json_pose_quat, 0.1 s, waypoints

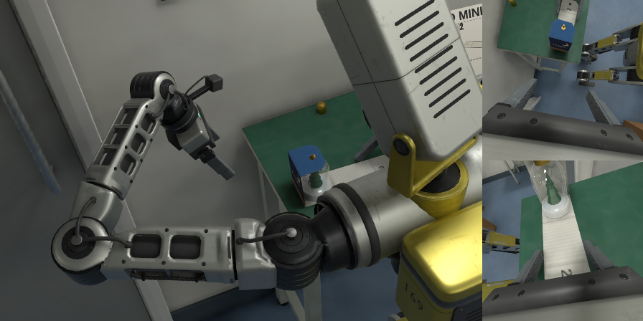R 365 -108 15, 7 74 -66, 100 -10 0, 79. L 370 223 224, -4 -42 -91, -100 9 0, 96. Base. Camera -425 404 1024, 68 -19 -71, -38 -92 -12
{"right": {"position": [0.365, -0.108, 0.015], "rotation": [0.275, -0.675, -0.614, -0.303], "gripper": 0.079}, "left": {"position": [0.370, 0.223, 0.224], "rotation": [0.158, 0.657, -0.722, 0.146], "gripper": 0.096}, "base": [0.000, 0.000, 0.000]}

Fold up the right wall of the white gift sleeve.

{"right": {"position": [0.366, -0.108, 0.010], "rotation": [0.273, -0.676, -0.615, -0.300], "gripper": 0.068}, "left": {"position": [0.370, 0.222, 0.224], "gripper": 0.097}}
